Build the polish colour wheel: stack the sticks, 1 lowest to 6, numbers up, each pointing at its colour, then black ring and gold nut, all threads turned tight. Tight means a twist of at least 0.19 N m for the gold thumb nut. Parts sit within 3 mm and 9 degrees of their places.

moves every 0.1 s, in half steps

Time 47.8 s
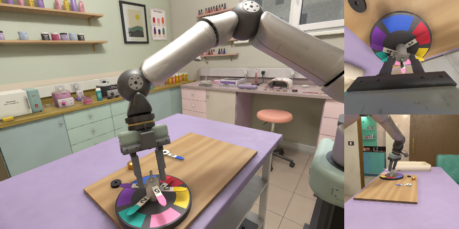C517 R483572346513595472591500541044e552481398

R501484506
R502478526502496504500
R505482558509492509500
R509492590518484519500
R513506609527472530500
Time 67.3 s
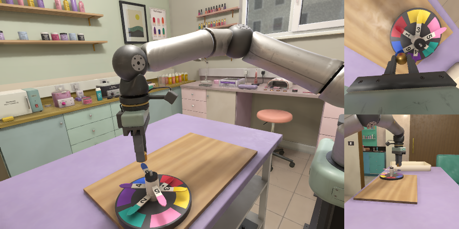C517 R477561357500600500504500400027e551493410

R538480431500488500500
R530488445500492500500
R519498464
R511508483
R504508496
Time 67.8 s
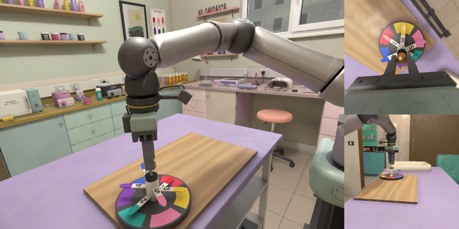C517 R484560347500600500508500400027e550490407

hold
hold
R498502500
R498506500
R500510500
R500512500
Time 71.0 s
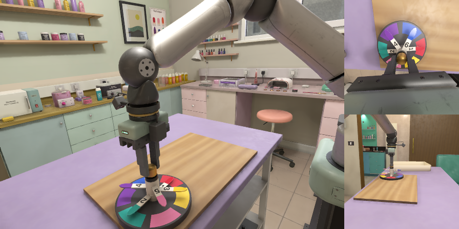C517 R483564347500600500556500583027e556470388

R500502500500614500500e500500500
R502500500500614500500e500498498
R502500500500614500500e500498500
R502500500500610500500e498502502
R500500500500590500500
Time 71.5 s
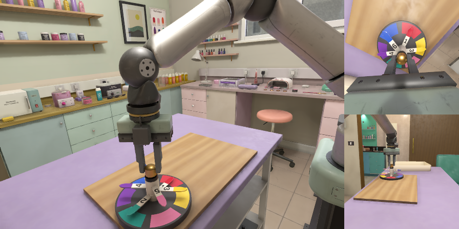C517 R483564347500600500598500482027e556470388

R500500500500566500500
R500500500500536500500
hold
hold
R500500500500500500511
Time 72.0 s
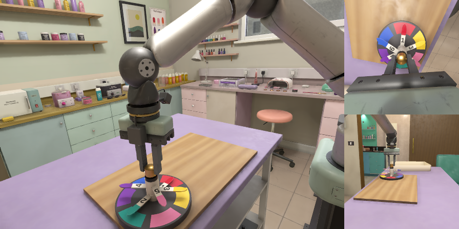C517 R483564347500600500592500460029e556469386

hold
hold
hold
R500500500500494500500
R500500500500474500500
R500500500500450500500
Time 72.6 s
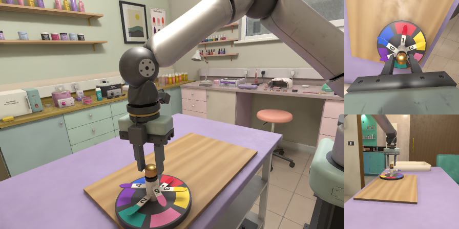C517 R483564347500600500593500464038e556469387

R500500500500420500500
R500500500500398500500
R500500500500388500500
R500500500500386498500
R500502500500386498500
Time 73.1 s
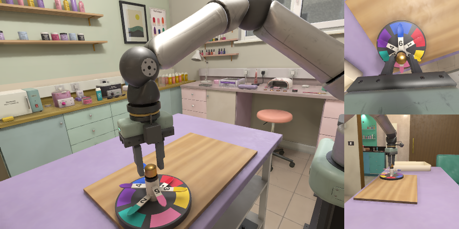C517 R483564347500600500582500557038e554476395

R500502500500386500500
R500500500500386500500
R500500500500386500500
R500500500500386500500
R500500500500386500500
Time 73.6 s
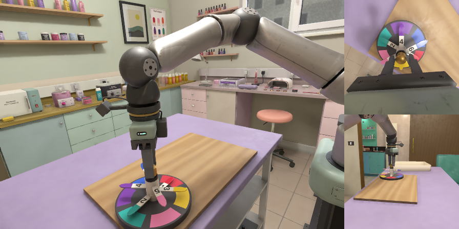C517 R483564347500600500488500599038e551485403

R500500500500386500500
R500502500500386500500
R500500498500386500500
R500500500500386500500e489538517
R500500502500386500500
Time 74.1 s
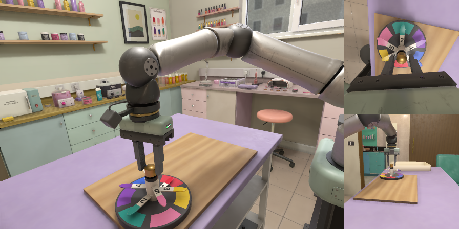C517 R483564347500600500406500535038e549494408

R500502500500386500500
R500500498500384500500
R500500500502386500500
R500500500500386502500e498506502
R500502498500386500500
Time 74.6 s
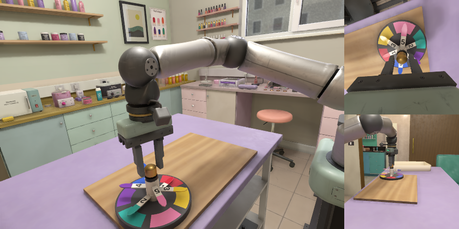C517 R483564347500600500425500433038e547501411

R500500500500386500500e498504500
R500500500500388500500e502496500
R502498500500408500500
R500500500500434500500
R498502500500466500500
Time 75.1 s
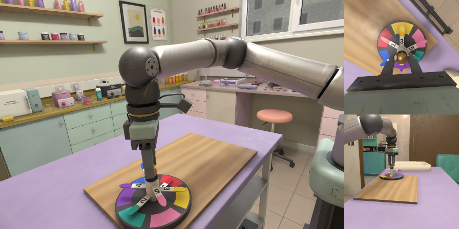C517 R483564347500600500507500400038e547502411

R500500500500490500500
hold
R500500500500500500500
R500500500500500500462
hold
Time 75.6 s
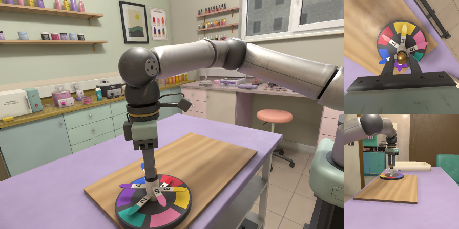C517 R483564347500600500511500401036e547502411

R500500502
hold
R500500502500504500500
R500500502500524500500
R500500502500552500500
R500500502500582500500
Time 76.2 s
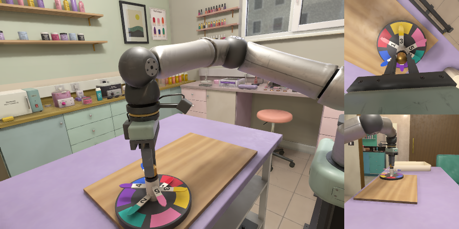C517 R483564347500600500492500400027e547501411

R500500502500604500500
R500500502500614500500
R500500502500614500500e507472489
R500500502500616500500
R500500502500616500500
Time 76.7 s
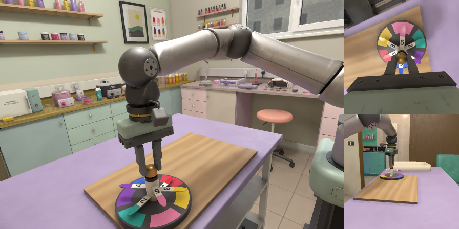C517 R483564347500600500410500456027e549493407

R500500502500616500500
R500500502500616500500
R500500502502616500500
R500500502502616500500
R500500502500616500500
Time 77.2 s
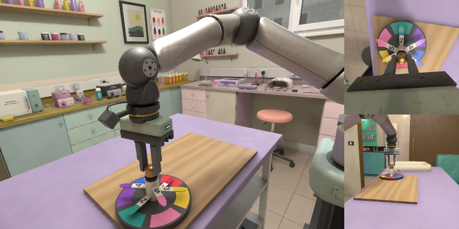C517 R483564347500600500420500559027e552483401

R500500502500616500500
R500500502500614500500
R502500502500614500500
R502500502500616500500
R502500502500616500500
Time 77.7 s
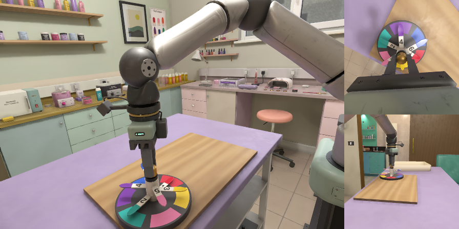C517 R483564347500600500515500599027e555474394

R500500502500614498500
R500500502500616498500
R500500502500616500500e505488484
R500500502502614500500e502498498
R500500502500614500500e500502502
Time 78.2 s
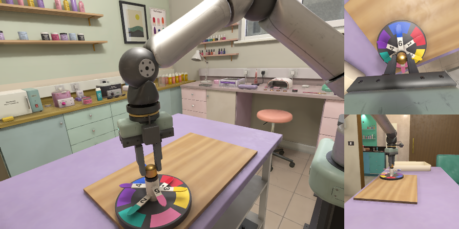C517 R483564347500600500595500532027e556470388

R500500502500610500500e501496494
R500500502500592500500
R500500502500566500500
R500500502500534500500
R500500502500512500500
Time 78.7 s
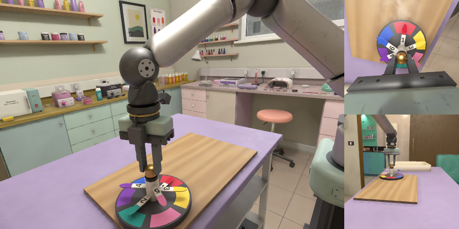C517 R483564347500600500592500461027e557468385

hold
hold
R500500502500498500511
hold
hold
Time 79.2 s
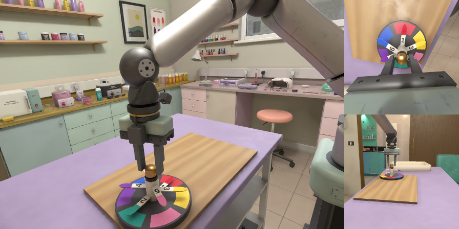C517 R483564347500600500592500460038e557468385

hold
R500500498500496500500
R500500500500476500500
R500500500502450500500
R500500500502420500500
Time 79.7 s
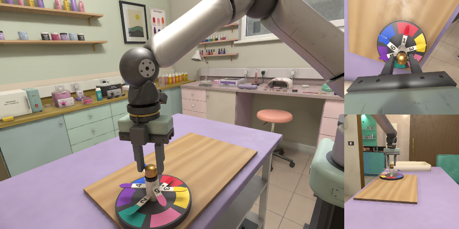C517 R483564347500600500598500478038e556469387

R500500498500396500500
R500500502500388498500
R500500500500386498500
R500500498500386500500
R500502500500386500500
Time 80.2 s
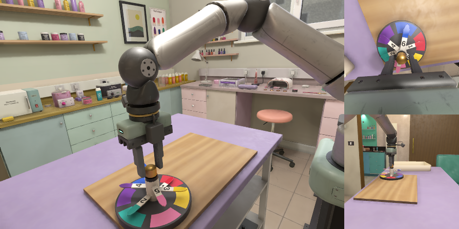C517 R483564347500600500568500573038e554477396

R500500502500386500500
R500500500500386500500
R502500500500386500500
R500502500500384500500
R500502500500386500500
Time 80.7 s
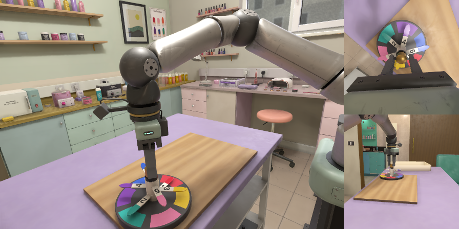C517 R483564347500600500477500597038e551486404

R500500500500386500500
R500500500502386500500
R498500500502386500500
R500500500500386500500
R500500500500386500500
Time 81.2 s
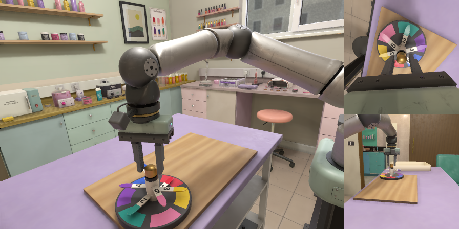C517 R483564347500600500401500514038e549495408

R500500500500386500500e491536515
R500502500500386500500
R500502500500386500500e495520506
R500500498500386500500e498502498
R500500500500384500500
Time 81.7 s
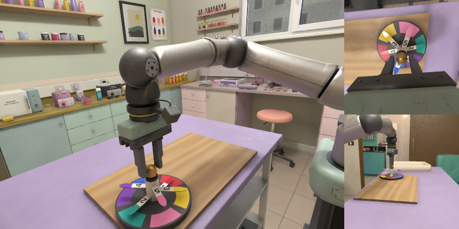C517 R483564347500600500441500419038e547501411

R500500500500388500500e500500500
R500500500500410500500e502492498
R500498498500434500500
R500500500500464500500
hold
